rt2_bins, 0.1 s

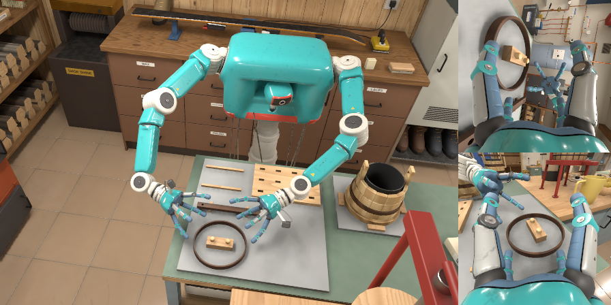R 658 -246 100, 43 89 -15, 59 -40 -70, 126, tips 0 -73 123, 73 0 123, 0 72 123, -73 0 123. L 658 -95 99, 48 -82 -30, 72 17 67, 126, tips 0 73 123, 72 0 123, 0 -72 124, -73 0 123. Base. Camera 1365 -138 1060, -73 -2 -69, -7 100 5

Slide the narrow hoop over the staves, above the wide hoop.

0 130 131 122 128 128 128 0 128 128 128 128 128 128 128 128 128 128 128 128 129 126 121 128 128 128 0 128 128 128 128 128 128 128 128 128 128 128 128 128 128 128
